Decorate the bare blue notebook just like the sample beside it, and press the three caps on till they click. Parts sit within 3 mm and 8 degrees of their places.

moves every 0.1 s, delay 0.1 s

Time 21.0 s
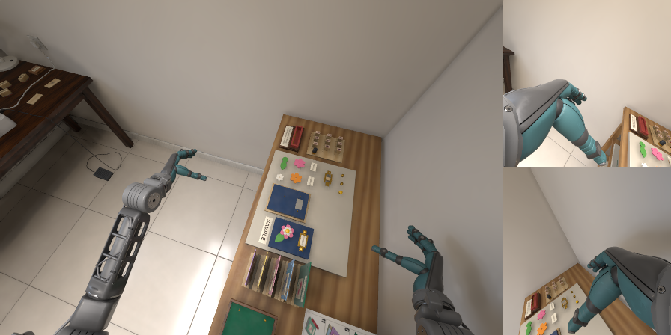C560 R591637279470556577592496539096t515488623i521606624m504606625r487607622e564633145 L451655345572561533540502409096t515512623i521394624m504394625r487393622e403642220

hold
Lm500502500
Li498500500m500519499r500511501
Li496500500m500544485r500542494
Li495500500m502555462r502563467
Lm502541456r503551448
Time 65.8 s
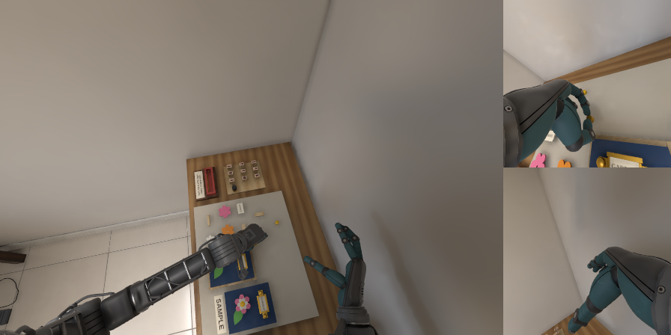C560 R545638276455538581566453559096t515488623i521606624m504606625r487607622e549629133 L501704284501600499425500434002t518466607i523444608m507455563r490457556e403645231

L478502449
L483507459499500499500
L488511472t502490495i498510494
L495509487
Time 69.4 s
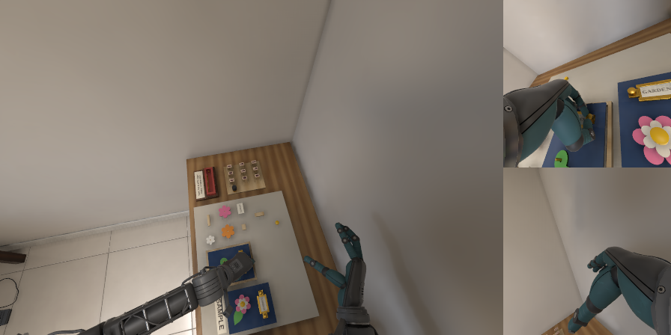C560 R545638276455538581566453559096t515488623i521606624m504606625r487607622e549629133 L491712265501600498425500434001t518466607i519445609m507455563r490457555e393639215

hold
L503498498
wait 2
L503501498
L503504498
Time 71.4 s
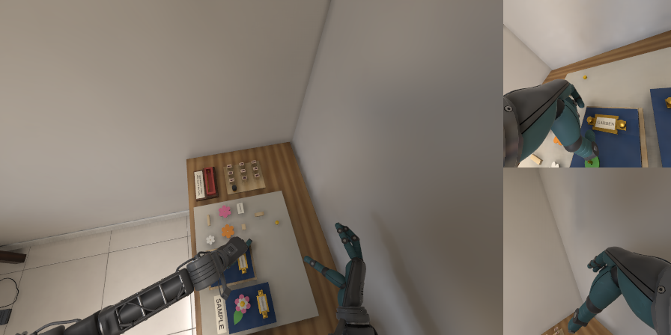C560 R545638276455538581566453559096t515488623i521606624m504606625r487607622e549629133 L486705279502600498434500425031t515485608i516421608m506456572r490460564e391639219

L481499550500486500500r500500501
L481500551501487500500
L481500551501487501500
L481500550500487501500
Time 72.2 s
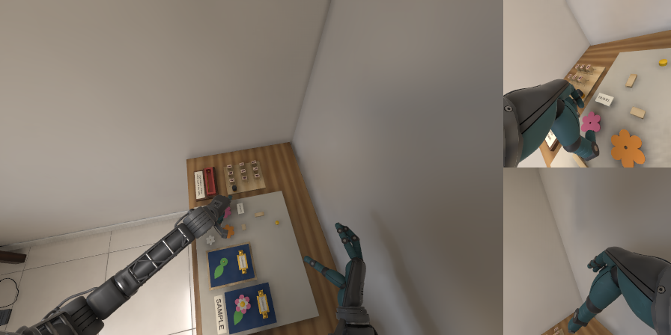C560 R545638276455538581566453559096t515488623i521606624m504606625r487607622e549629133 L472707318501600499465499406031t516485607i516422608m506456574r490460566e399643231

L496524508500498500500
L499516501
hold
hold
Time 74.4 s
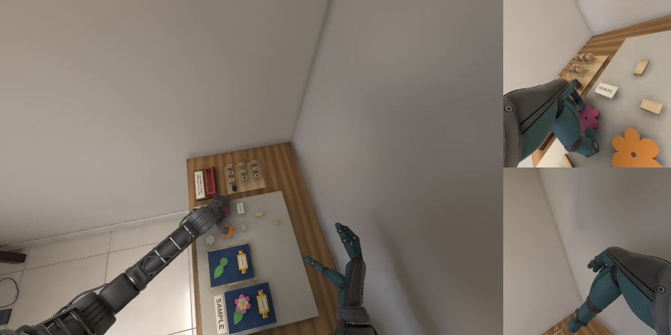C560 R545638276455538581566453559096t515488623i521606624m504606625r487607622e549629133 L470718321501600499468500405025t516481607i517426608m506456571r490460563e404645234

Lm500500497r500500497
hold
L500496500m500500497r500499498
L500490500
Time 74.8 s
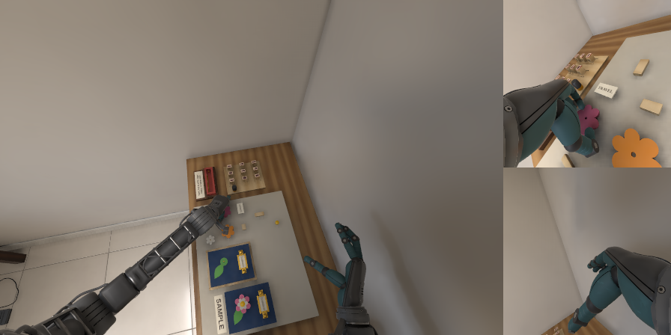C560 R545638276455538581566453559096t515488623i521606624m504606625r487607622e549629133 L470718321501600499468500405025t516481607i516426608m506456567r490460559e404645234

L500480498
L500472494m500499499r500499499
L501472478e484495485
L502477460500501500500
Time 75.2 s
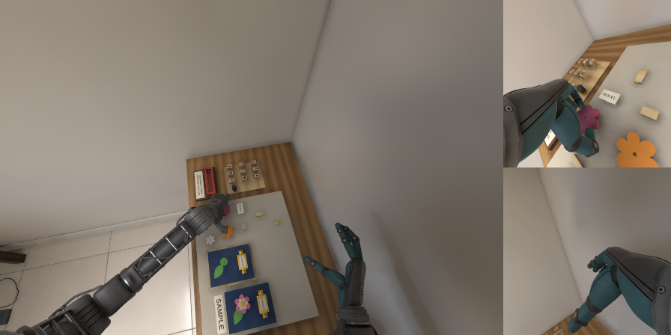C560 R545638276455538581566453559096t515488623i521606624m504606625r487607622e549629133 L470709320501600500468500405026t516481606i516426608m506455565r490458558e401644232

L503488446
L504496442500501499500
L504501441
L503501441500501499500
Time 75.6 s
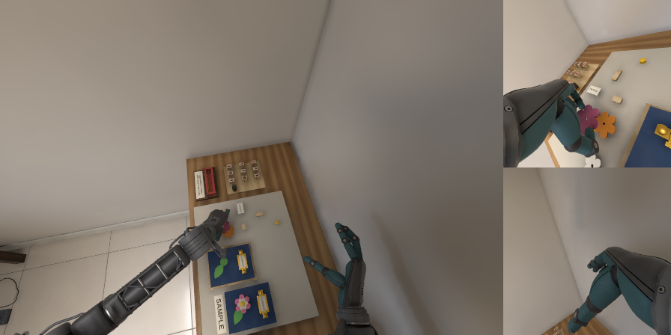C560 R545638276455538581566453559096t515488623i521606624m504606625r487607622e549629133 L472704299502600500467500406026t516481606i516426608m506455565r490458558e395641219

L503502442500501499500
L504504445500501499500
L503510458
L502514474e500494483
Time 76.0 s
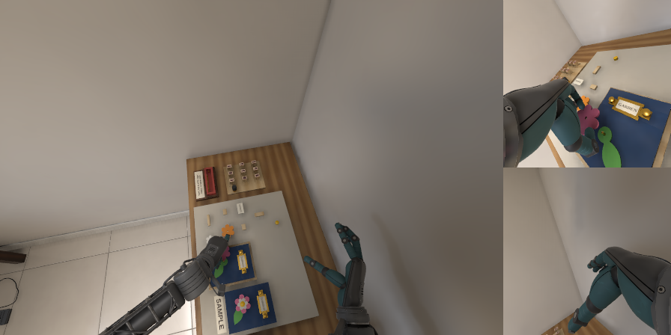C560 R545638276455538581566453559096t515488623i521606624m504606625r487607622e549629133 L473705276503600500466501406026t516481606i516426608m506455565r490458558e393636201

L501512489
hold
hold
hold
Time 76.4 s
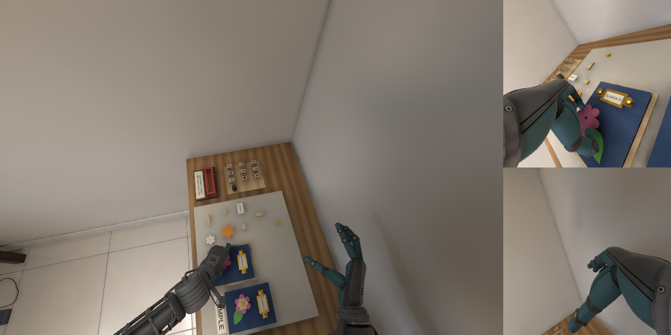C560 R545638276455538581566453559096t515488623i521606624m504606625r487607622e549629133 L473709271503600500466501406026t516481606i516426608m506455565r490458558e393635196

hold
L500502500501500500500
L500504500501500501500
L500505500501500501500
L500505501
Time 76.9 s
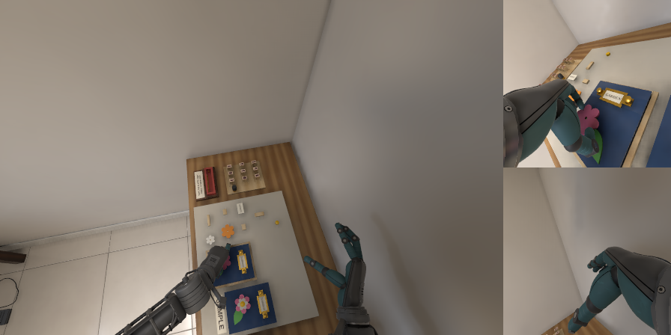C560 R545638276455538581566453559096t515488623i521606624m504606625r487607622e549629133 L473710271502600501466501406026t516481606i516426608m506455565r490458558e394635196

L500506500
L500506500
L500506500
L500505500
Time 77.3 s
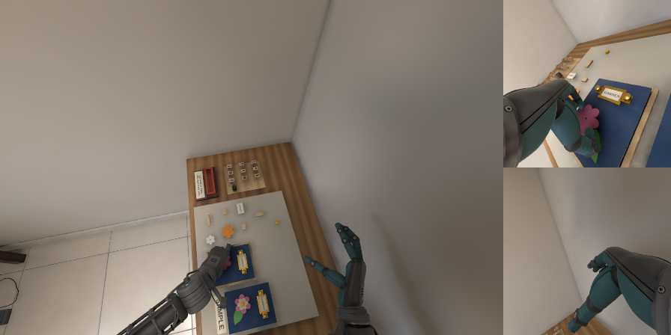C560 R545638276455538581566453559096t515488623i521606624m504606625r487607622e549629133 L473712272502600501466502406026t516481606i516426608m506455565r490458558e395635196

hold
L500501500
hold
hold
L500501500t500498500i501503499
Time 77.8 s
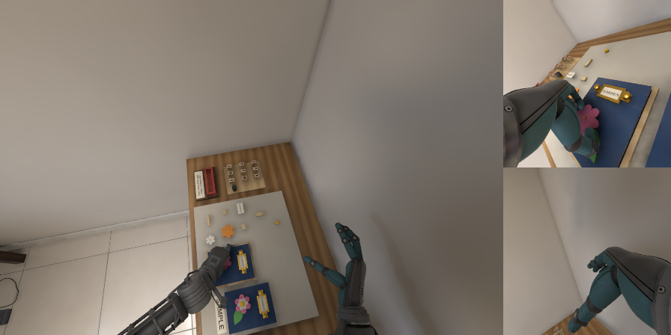C560 R545638276455538581566453559096t515488623i521606624m504606625r487607622e549629133 L473713272502600501466502406026t516481606i516426608m506455565r490458558e395635196

Lt501500500i500501500
L500499500t499502500i500498500
L499496501t499503501i500496500
L497486504t499503501i499497500
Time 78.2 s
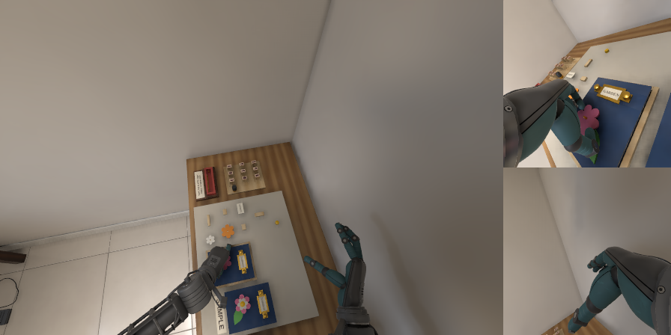C560 R545638276455538581566453559096t515488623i521606624m504606625r487607622e549629133 L473713272502600501466502406027t516482607i516425608m506455565r490458558e395635196

L492476510i499498500m500501504r500501504
L482477524500499500500m500500506r500501505
L472486537499499501500i500499500m500500506r500501506
L468499545499499501500m500501505r500501504
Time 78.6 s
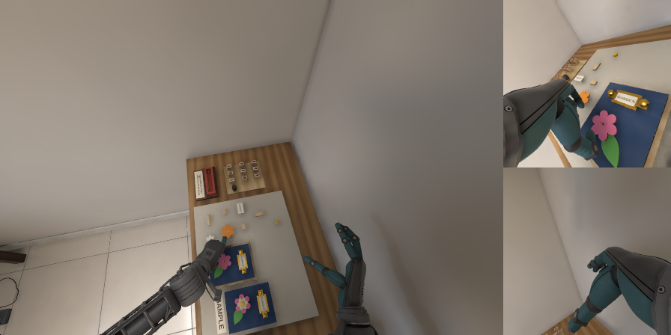C560 R545638276455538581566453559096t515488623i521606624m504606625r487607622e549629133 L468706278502600501467502406031t516484608i516422608m506456569r490459562e391634198

L470510542499499501500m500501504r500501503
L480522527
L491526512r500500501
L499519502
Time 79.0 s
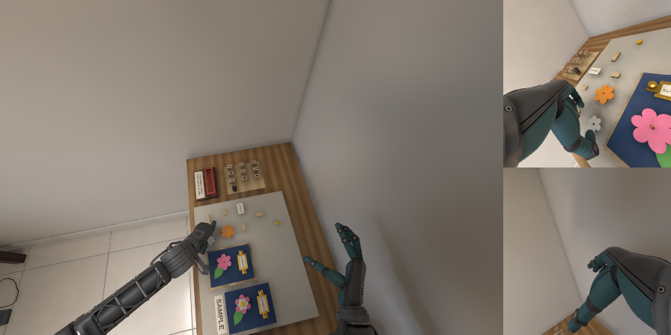C560 R546640273455538581566453559096t515488623i521606624m504606625r487607622e550630130 L459712289501600500467500406031t516484608i516421608m506457574r490460566e387636208

hold
hold
hold
hold
L500507500t501496499i501505500e500501503
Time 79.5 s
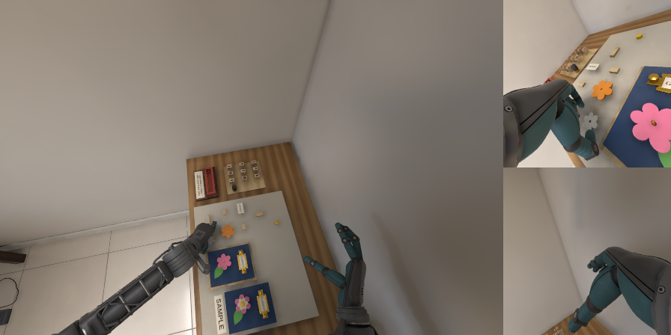C560 R545638276455538581566453559096t515488623i521606624m504606625r487607622e549629133 L458714292501600500468500405031t516484608i516421608m506457574r490460566e387636210

L500512500
L500510500499499500500i501505500
L500504500t500496500i500505500
L500501500500500500500i500505500
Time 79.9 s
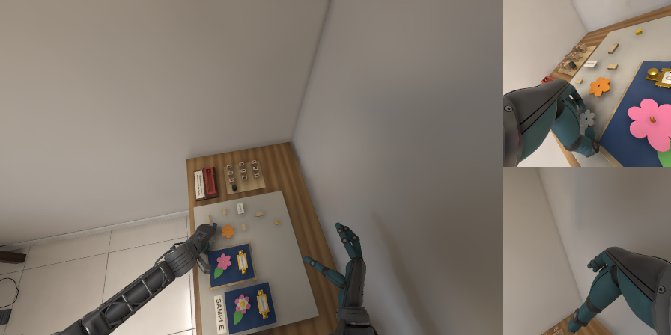C560 R545638276455538581566453559096t515488623i521606624m504606625r487607622e549629133 L458717292501600499468499405024t516481607i517427608m506457574r490460566e388636211

L499500500t500497500i500505500
Li501505500
Lt501497500i501505500
Lt501497500i501505500
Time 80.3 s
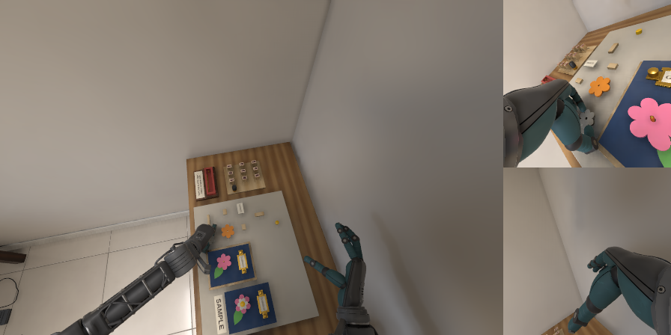C560 R545638276455538581566453559096t515488623i521606624m504606625r487607622e549629133 L458718292501600499468500405017t516477607i517433608m506457574r490460566e388636211

Lt501496500i501505500
Lt500499499i500502499
Lt500497498i500504498m500500498r500500498
Li500504497m500500497r500500497
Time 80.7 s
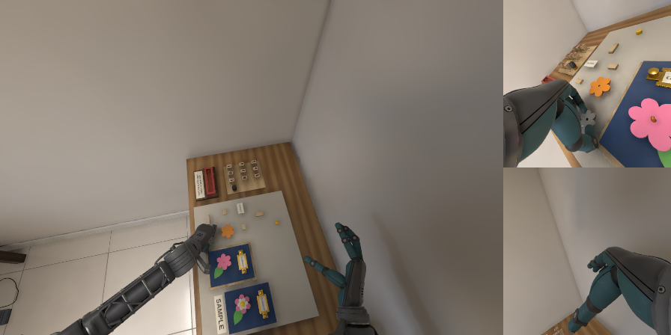C560 R545638276455538581566453559096t515488623i521606624m504606625r487607622e549629133 L458717292501600499468500405015t517476607i518435609m506457574r490460566e388636211

Lt500495498i501506498m500500497
L500499500m500500497r500500497
L500496500
L500491500m500500497r500500497
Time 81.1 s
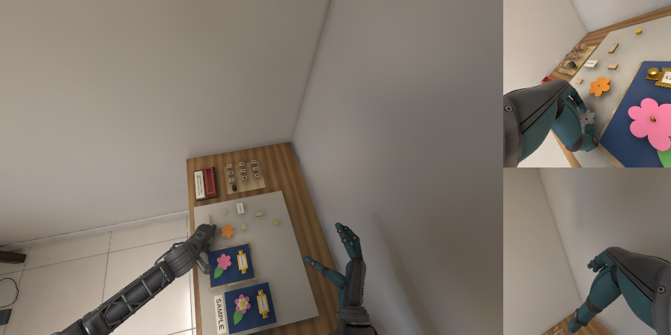C560 R545638276455538581566453559096t515488623i521606624m504606625r487607622e549629133 L458717292501600499468500405015t518475607i517434609m506456570r490460562e388636211

L501481499
L503473497500499500500t499497498i501506497m500500497r500499497
L508473490500494500500t499499499i501505498m500499498r500499499
L513480483500489500500m500500499r500499500
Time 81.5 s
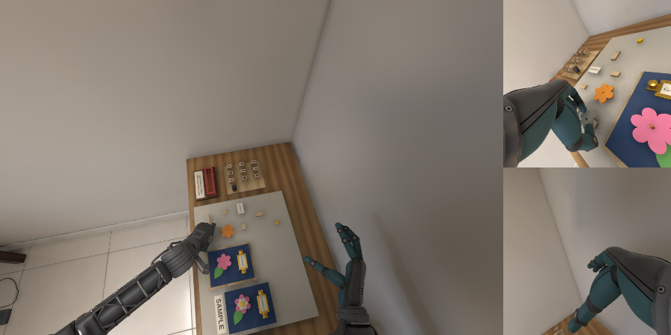C560 R545638276455538581566453559096t515488623i521606624m504606625r487607622e549629133 L459709291501600500469500405015t518475607i517434609m506456567r490459559e386635210

L517489478500485500500m500500501
L517494478500482501500r500500501
L518498476500481501500e541505465
L519500475500481501500e534502474
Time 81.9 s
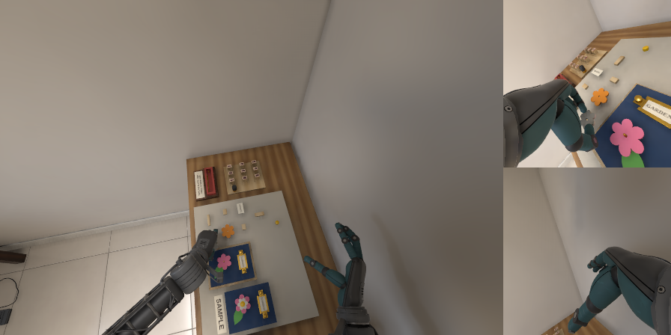C560 R545638276455538581566453559096t515488623i521606624m504606625r487607622e549629133 L465704283500600500491500400015t517475607i518434609m506456567r490459560e396637198

L516502478500481501500e526502485
L513503483501482501500e519503494
L511509486501488500500e508504503
L510514488e498504509
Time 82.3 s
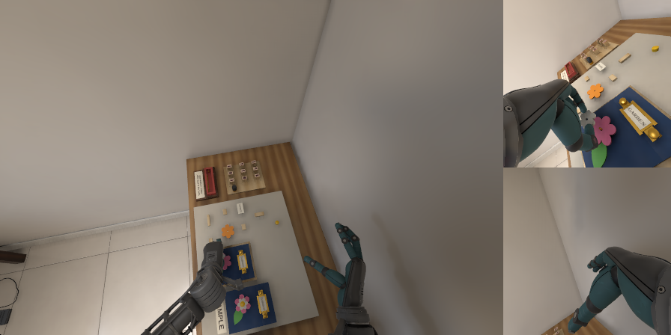C560 R545638276455538581566453559096t515488623i521606624m504606625r487607622e549629133 L471705275499600500516500401015t517475607i518434609m506456567r490459560e408638190

L505512493e496503509
Le498501504
hold
hold
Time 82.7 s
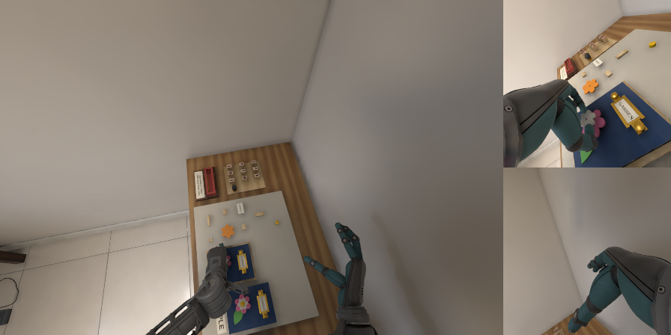C560 R545638276455538581566453559096t515488623i521606624m504606625r487607622e549629133 L473709272500600500518500402015t517475607i518434609m506456567r490459560e407639193

L500501500501500499500e495500503
L500502500503499497500e491499505
L499504500
L500504500
L500504500
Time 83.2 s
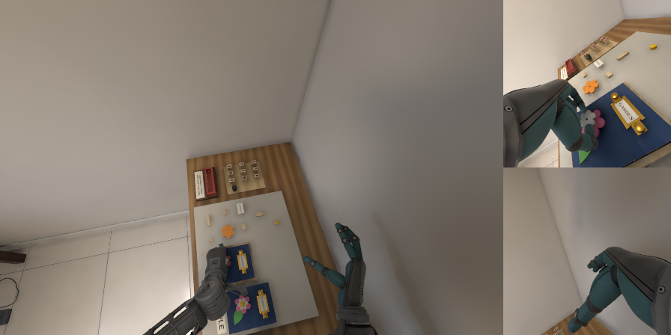C560 R545638276455538581566453559096t515488623i521606624m504606625r487607622e549629133 L473710272502600503519502402015t517475607i518434609m506456567r490459560e405639194

L500504500
L499505500
L500504500
hold
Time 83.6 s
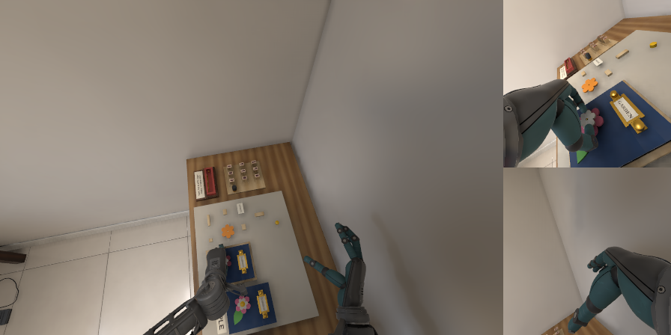C560 R545639276455538581566453559096t515488623i521606624m504606625r487607622e549629133 L473712272502600503519502402015t517475607i518434609m506456567r490459560e405639194

L500501500
hold
hold
L500501500i500504498
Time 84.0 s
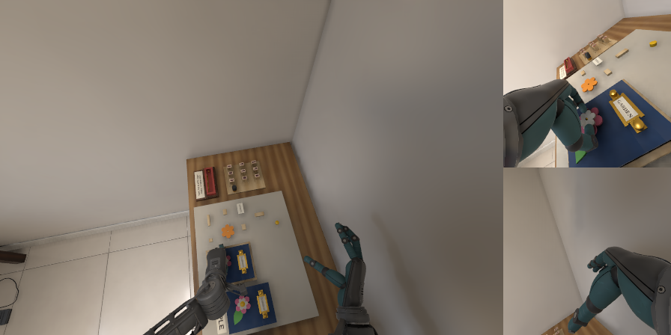C560 R545639276455538581566453559096t515488623i521606624m504606625r487607622e549629133 L473712272502600503519502402015t517475607i518434609m506456567r490459560e405639194

Lt500499500i500501500
L500500500t500501500i500499500
L501496500t500504500i500497500
L504487503t500505501i500496500
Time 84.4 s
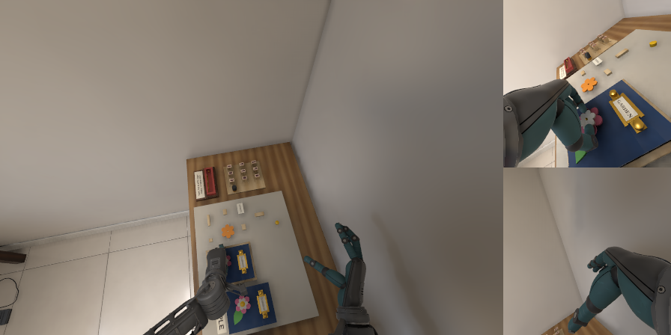C560 R545639276455538581566453559096t515488623i521606624m504606625r487607622e549629133 L473712272502600503519502402015t517475607i517434609m506456567r490459560e405639194

L510479507500501500500t500501500i500495500m500500502r500500502
L521480515500505500500t500499499i500497499m500500504r500501504e506509517
L532487523500510500500t500498499m500500505r500501505e506516537
L539494530499513501500m500500504e513519545
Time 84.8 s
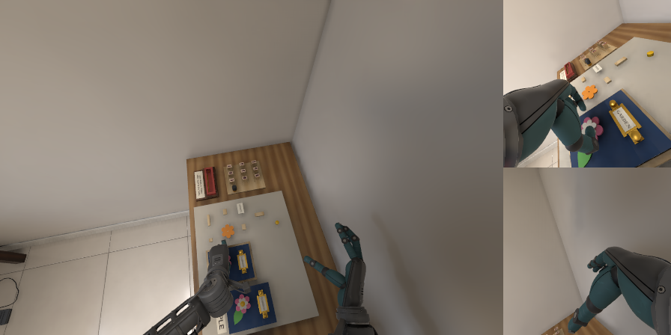C560 R545639276455538581566453559096t515488623i521606624m504606625r487607622e549629133 L477706275503600502517502401021t517478607i517429608m506456569r490459562e407640196

L543498533499513501500m500500503r500500502e519517550
L546499532499513500500r500500501e522514552
L546499533499513500500e521510556
L545499534499513500500i499501500e522506558
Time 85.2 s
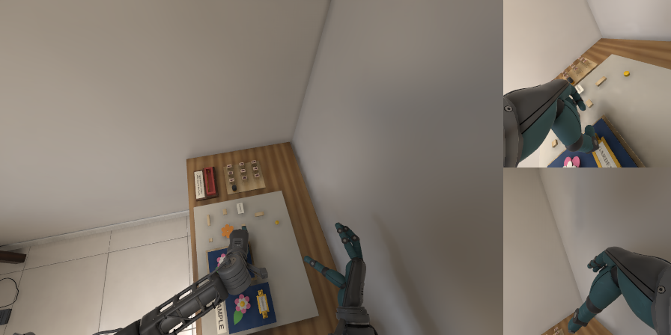C560 R545638276455538581566453559096t515488623i521606624m504606625r487607622e549629133 L494705287502600501498501400020t517477607i517429608m506456574r490460565e413647216

L545499534499513500500e523500560
L545500533499513500500e527497553
L544501532499512501500e532495542
L539510527499511500500
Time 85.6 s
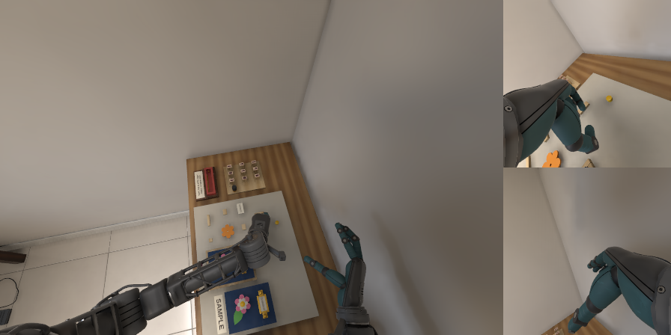C560 R545638276455538581566453559096t515488623i521606624m504606625r487607622e549629133 L512705300501600500480500402019t517477607i517430608m506456574r490460566e423648239

L531519522499509500500
L517527512
L507526505500502500500
L501518499
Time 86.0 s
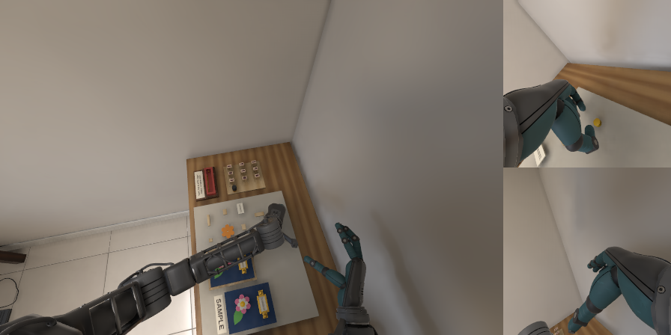C560 R545638276455538581566453559096t515488623i521606624m504606625r487607622e549629133 L525711310500600499468499405019t517477607i517430608m506456574r490460566e435646249

hold
hold
hold
L499507500t500495499i501505500
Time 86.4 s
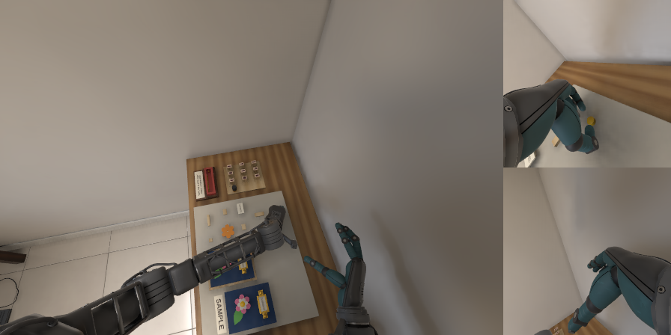C560 R545638276455538581566453559096t515488623i521606624m504606625r487607622e549629133 L525716309500600499468499405019t517477607i517430608m506456574r490460566e437646248

L499513500
L499511500i501505500
L500504500t500498500i500505500
Lt500498500i500505500
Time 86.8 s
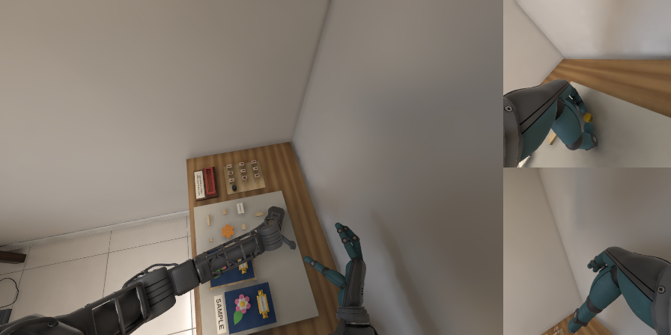C560 R545638276455538581566453559096t515488623i521606624m504606625r487607622e549629133 L525719309500600499468499405012t517473606i518435608m506456574r490460566e438646248

Lt500498500i500505500
Lt500497500i501505500
Lt500496500i501505500
Lt500496500i501505500
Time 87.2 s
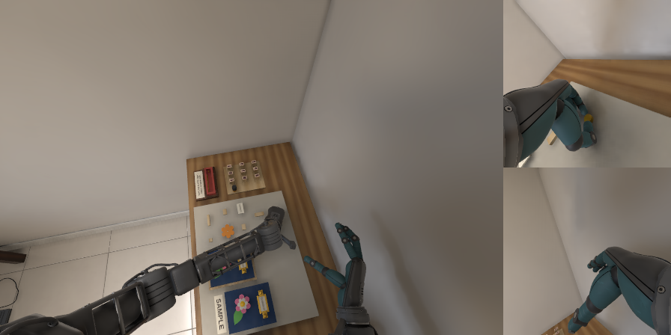C560 R545638276455538581566453559096t515488623i521606624m504606625r487607622e549629133 L525719309500600499468499405006t517470606i518441608m506456574r490460566e438646248

Lt500500499i500502499
Lt501496498i501505497m500500498r500500499
Lt501493496i501507495m500500497r500500497
Lt501497499i501503498m500500497
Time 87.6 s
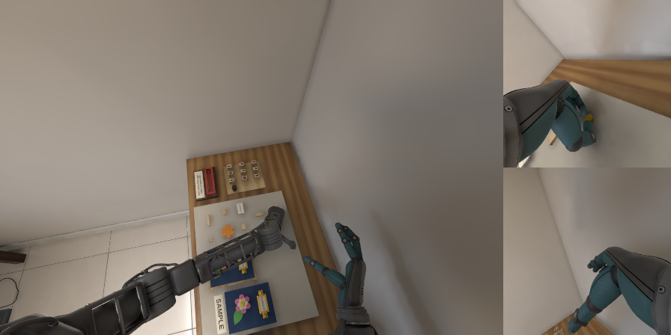C560 R545638276455538581566453559096t515488623i521606624m504606625r487607622e549629133 L525719309500600499468499405004t518468606i519443608m506456573r490460565e438646248

Lm500500497r500500497
Lt500499499i501504498m500500497r500499498
L500498500
L500494500
